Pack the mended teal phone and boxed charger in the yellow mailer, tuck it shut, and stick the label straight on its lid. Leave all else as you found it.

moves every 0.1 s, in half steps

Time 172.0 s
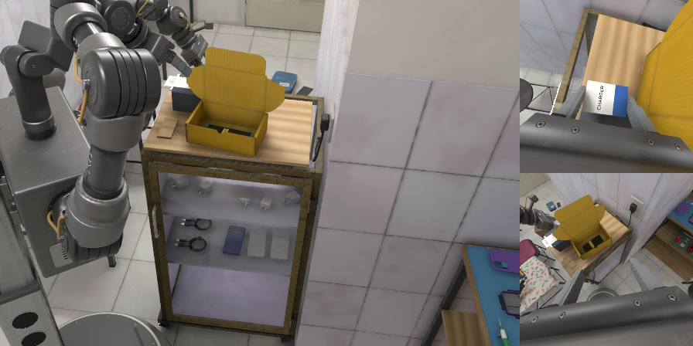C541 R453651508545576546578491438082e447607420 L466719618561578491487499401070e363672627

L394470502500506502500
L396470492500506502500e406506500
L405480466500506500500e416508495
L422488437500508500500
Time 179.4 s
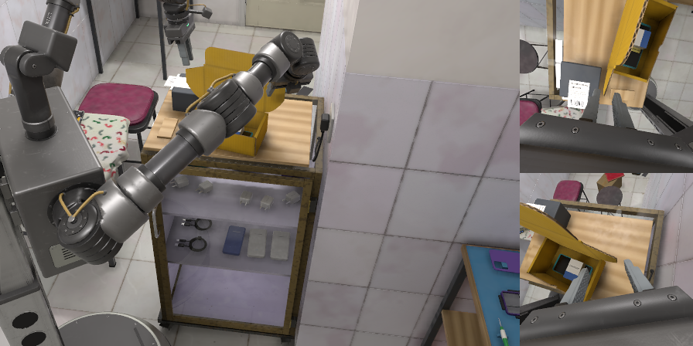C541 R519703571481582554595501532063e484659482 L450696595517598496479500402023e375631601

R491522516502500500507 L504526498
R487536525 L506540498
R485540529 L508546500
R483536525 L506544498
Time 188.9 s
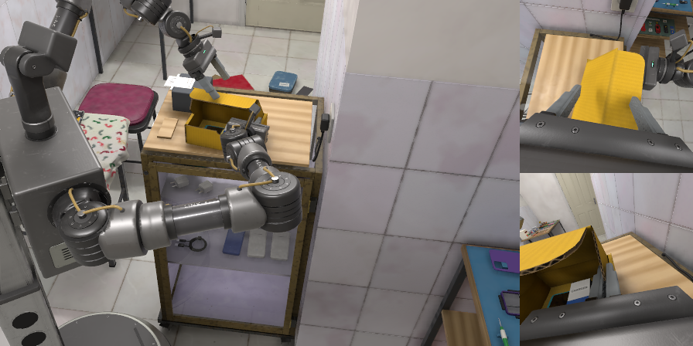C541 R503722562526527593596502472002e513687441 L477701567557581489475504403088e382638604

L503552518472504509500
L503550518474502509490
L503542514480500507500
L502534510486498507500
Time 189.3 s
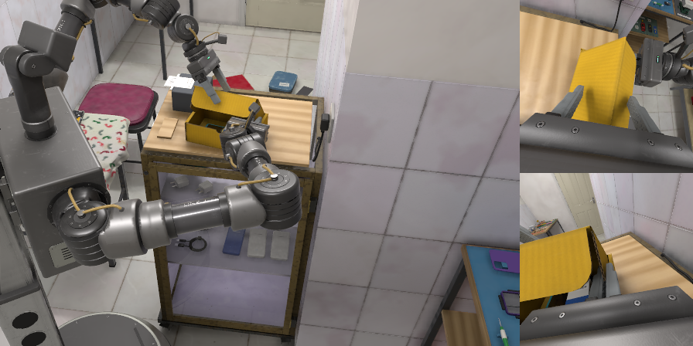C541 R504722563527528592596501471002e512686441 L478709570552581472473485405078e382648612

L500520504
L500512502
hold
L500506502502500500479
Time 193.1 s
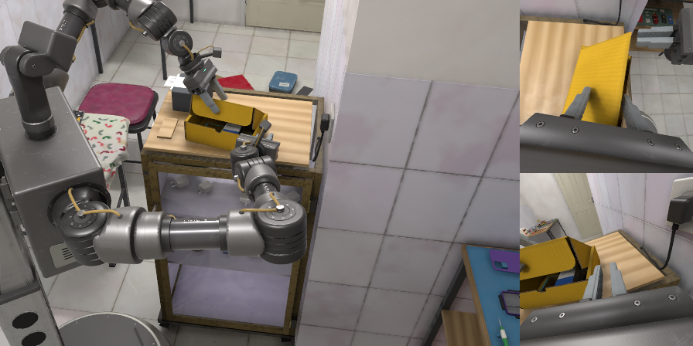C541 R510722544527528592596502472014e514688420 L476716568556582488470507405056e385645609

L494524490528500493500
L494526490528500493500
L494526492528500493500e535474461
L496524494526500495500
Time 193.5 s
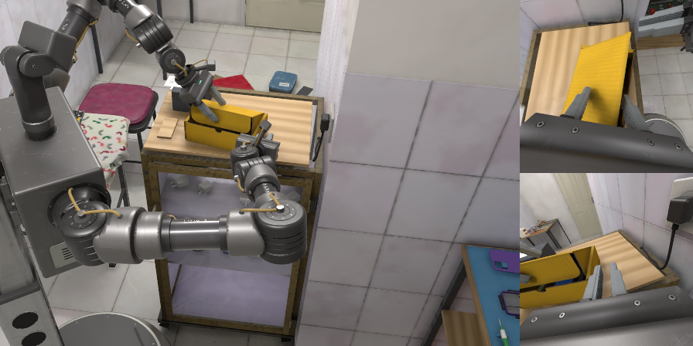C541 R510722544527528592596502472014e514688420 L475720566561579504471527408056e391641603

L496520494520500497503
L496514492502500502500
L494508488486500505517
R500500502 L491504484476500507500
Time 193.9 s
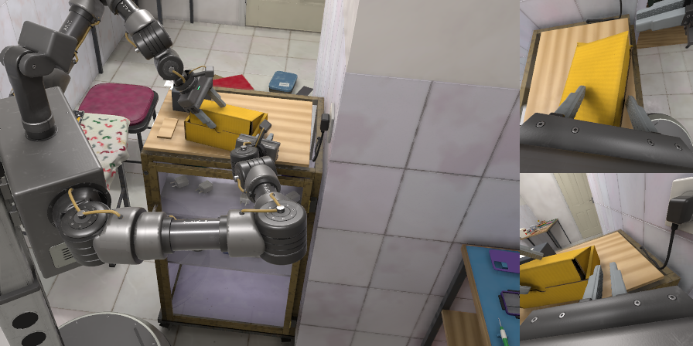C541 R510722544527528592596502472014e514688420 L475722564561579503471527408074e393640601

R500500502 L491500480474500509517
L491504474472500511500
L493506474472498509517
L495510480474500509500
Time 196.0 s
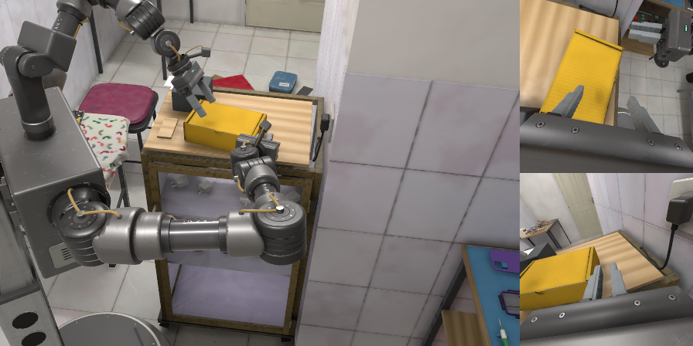C541 R510722543527528592596502472014e514688420 L466714563554581479480489403078e378646612

L462496544472474505496
L462494542472474507500
L459492540474474507495
L459492540474474505500e433528523
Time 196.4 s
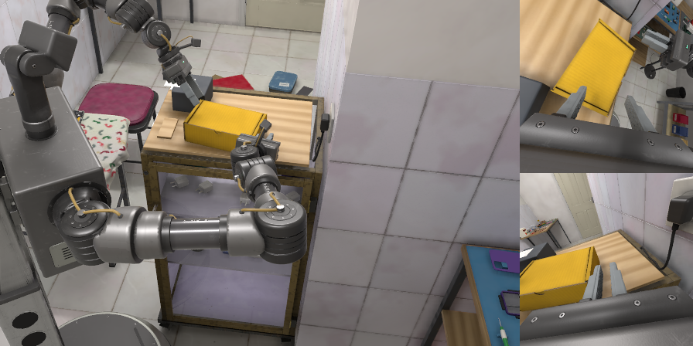C541 R510723544527528592596502472014e514688420 L460714571555579474496472404069e365653619

L460494542474474505495
L462494544472474505500
L462494542472474505495
L462492542474474505500
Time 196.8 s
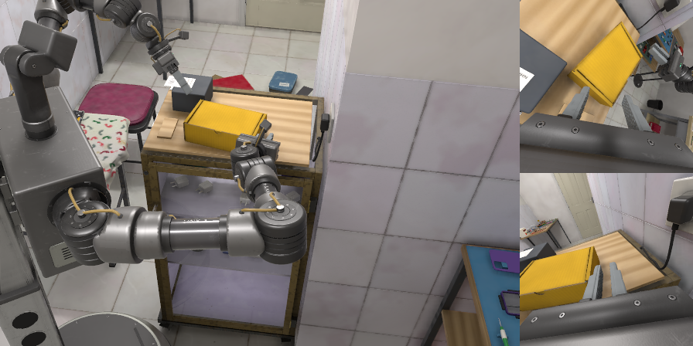C541 R510723544527528592596502472014e514688420 L451712580558576469517452414059e351660623

L461492540474476505496
L462492542474474507500
L462494542472474507495
L462494542474474505500
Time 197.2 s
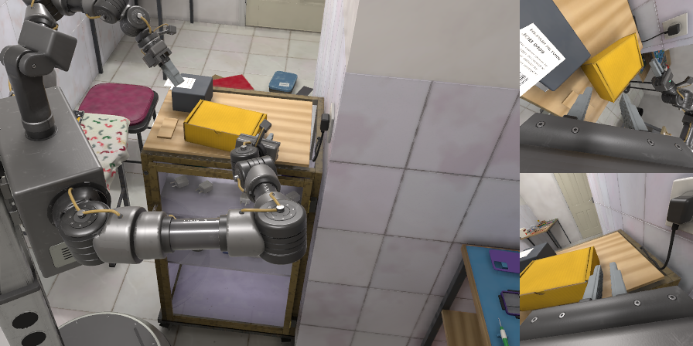C541 R510722544527528592596502472014e514688420 L443710589561572466533439428050e339668625

L462494542474476505495
L462492542474474505500
L464492541472474505495
L462494544472474507500
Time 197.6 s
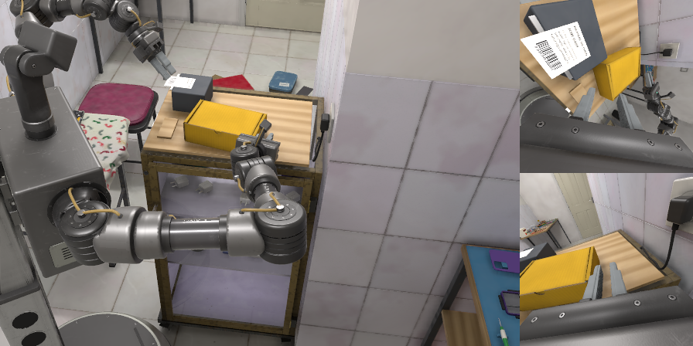C541 R510722544527528592596502472014e514688420 L435709597565568465547428448040e328677625

L462494544472474507496
L462492544474474505500
L462494544474474505495
L464502547474476505500
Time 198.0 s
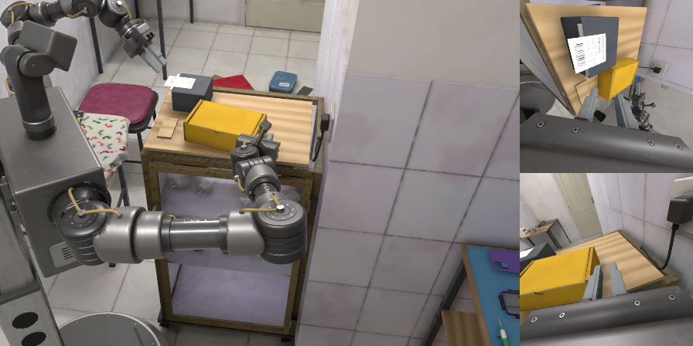C541 R510722544527528592596502472014e514688420 L427708606569563464557423472031e320685624

L470516553476476505500
L482540557482482505500
L494558554488490502500
L504558544496496502500
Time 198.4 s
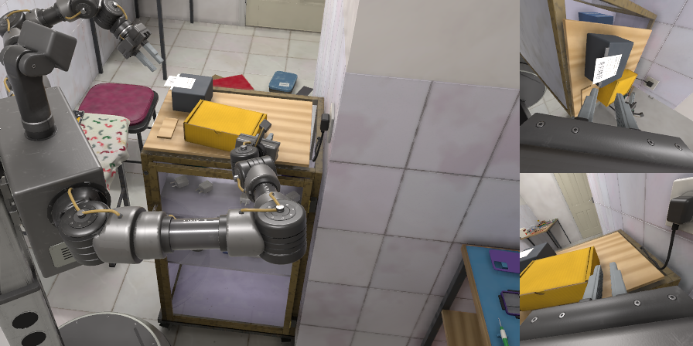C541 R510722544527528592596502472014e514688420 L423714617571560464561422490031e316692623

L507542528
L505522514
hold
L500502500
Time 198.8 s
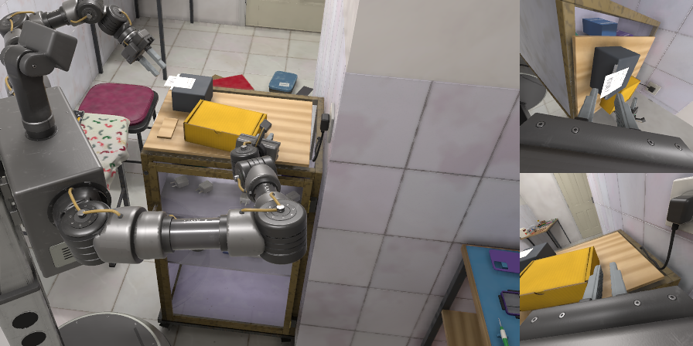C541 R510722544527528592596502472014e514688420 L424720621571561465562422491031e316692623

hold
hold
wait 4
L500498498
hold
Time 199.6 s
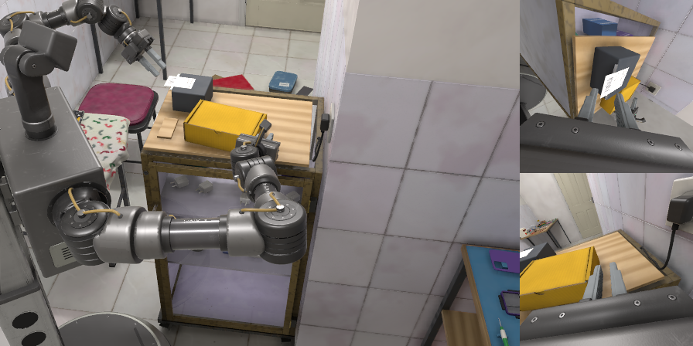C541 R510722544527528592596502472014e514688420 L424720621571561465562422490031e316692623

hold
hold
L502512500
L506524498498500498497
L512534496
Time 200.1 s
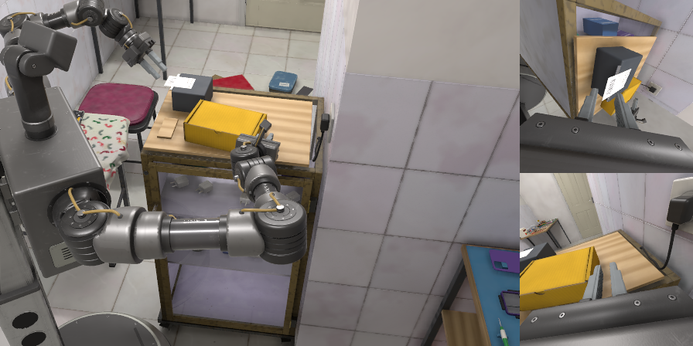C541 R510722544527528592596502472014e514688420 L425723621572560464561422491030e316693623

L516530495
L522520491500500498500
L526508489
L526502489
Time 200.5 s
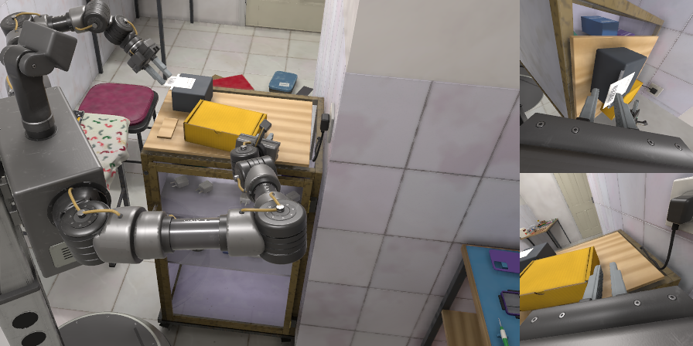C541 R510722544527528592596502472014e514688420 L429727619572559464560421491028e318693624

L522498491500500500481
L516490493
L510480496500500500486
L508480498
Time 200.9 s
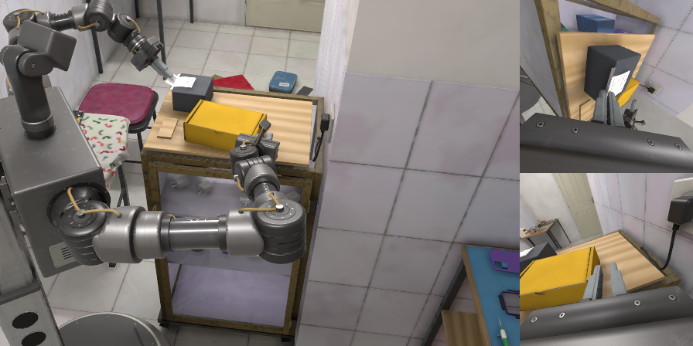C541 R510722544527528592596502472014e514688420 L432723618573559464560420491000e320690625

L504494498
L502500500500500502500
hold
hold
hold
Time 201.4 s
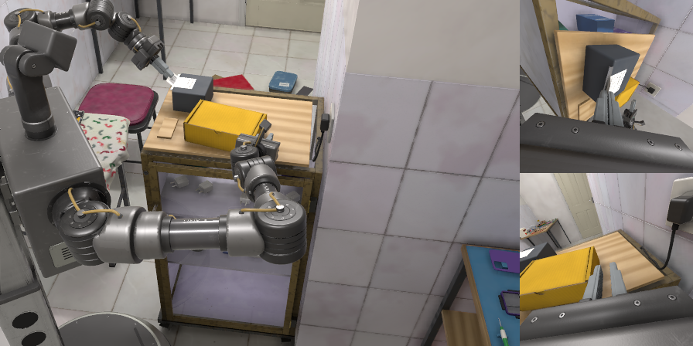C541 R510722544527528592596502472014e514688420 L433723618572559464561421491000e321690625

hold
R496496506496496500500 L502484500e502484498
R490492510492492500500 L504466496e504480500
R485486519486486499500 L503440484
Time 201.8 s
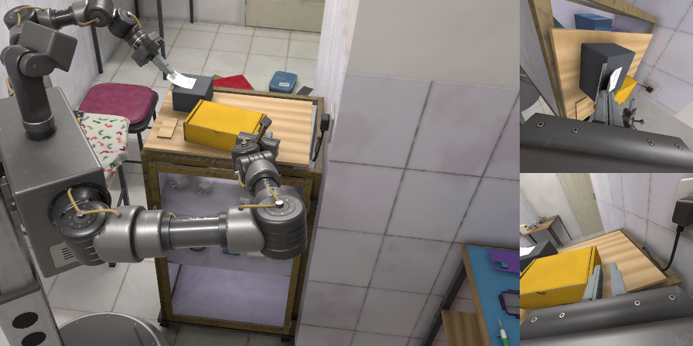C541 R510722545524530592597501474014e514685421 L433720618572559464561421491000e321688625

R481482521482480499500 L503430470
R479480525480476499500 L520434447502502500500
R479478525480476499500 L543452428502506500500
R479478527478474499500 L569476417500508500500e560448508
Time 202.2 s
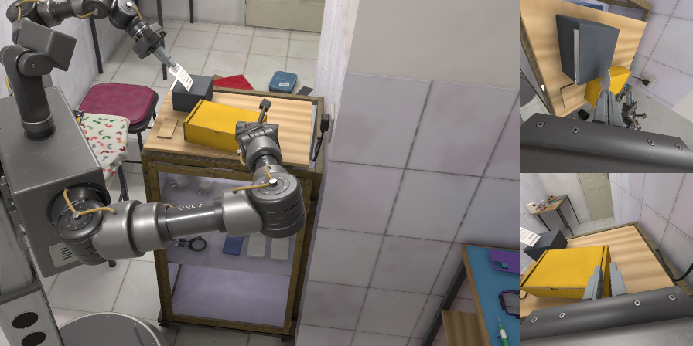C541 R505718550511542590599498489014e512676427 L437708608572560464561421489000e325682625

R479478527476474499500 L585494417500508500500e576442507
R477478527476474499500 L591504420500508500500
R477478527478476499500 L589506421500508500500
R477476525478476499500 L589506423498508498500
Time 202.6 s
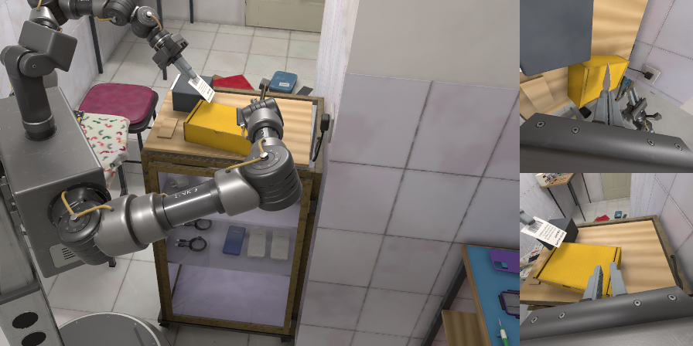C541 R500713556494557582600497510014e509666435 L456708590569560459560422485000e343671627

R477478525478476499500 L591504420498508498500e608462494
R479478523480476501500 L591504424500508498500e608464488
R481480521480476501500 L585504427500508500500e603470484
R485484515484482499500 L566504443500506500500e581484485
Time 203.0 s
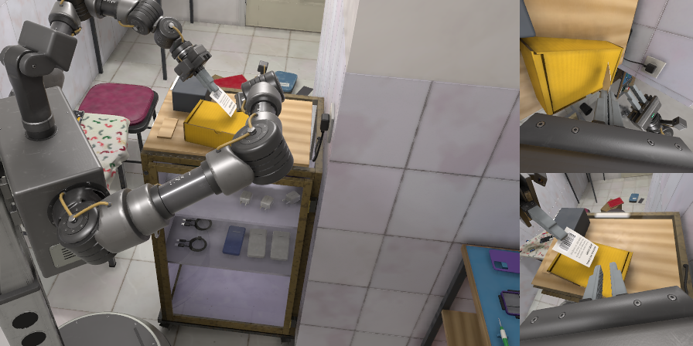C541 R497709560481568571597500526014e504659446 L474709575566560455560422482000e364664624

R488488510490488498500 L545502462e556490488
R492494506494494500500 L521500481500502498500e528496493
L508500492
hold
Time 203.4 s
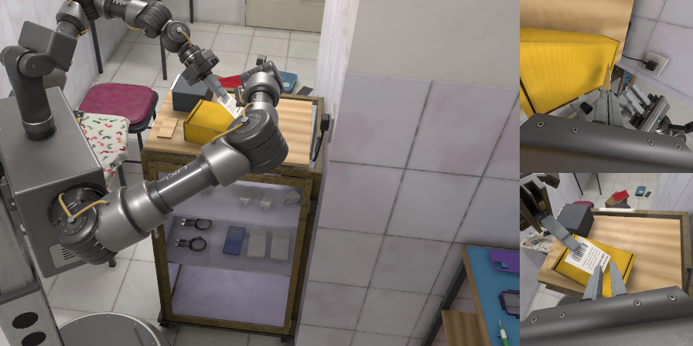C541 R495708561478571567595501530014e501657450 L478709571566560454559421482000e372663623

hold
hold
R500498500
L498506502
L498516504
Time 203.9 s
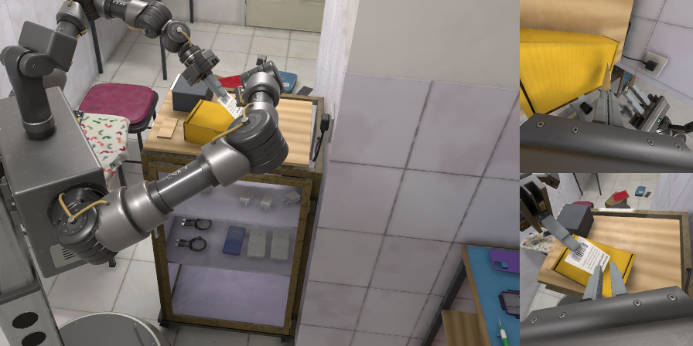C541 R495708561479571567595501530014e501656450 L478710571566560454559421482000e372663623

R494508504 L492526506
R486520513 L486530507
R475534521500498498500 L482532507
R467544527 L480532507
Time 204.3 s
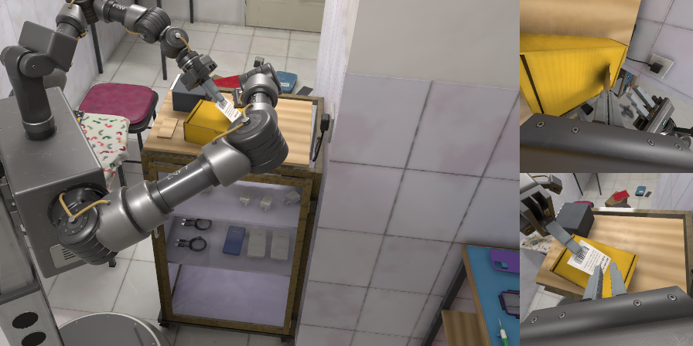C541 R493711564479571567595500530014e501658453 L476715572566560454559421481000e370666624

R463550531 L482532507
R467548529 L486530505
R473546521 L490526502
R484538511 L494524500
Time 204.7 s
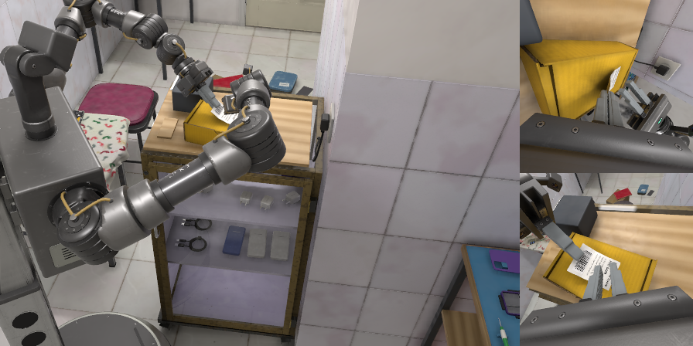C541 R486721569479571567595500531014e501663459 L473721574566560454559421482000e368670626

R492532504e502514508 L496518500
R496528500e502510504
R498522500
hold
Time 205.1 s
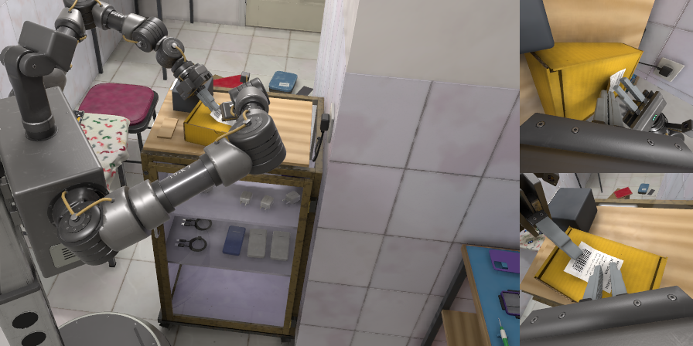C541 R485726570479571567595500531015e501666460 L472724574566560454559421482000e367672627

R500508498500500500500 L500500498
hold
hold
L500500498498502500510
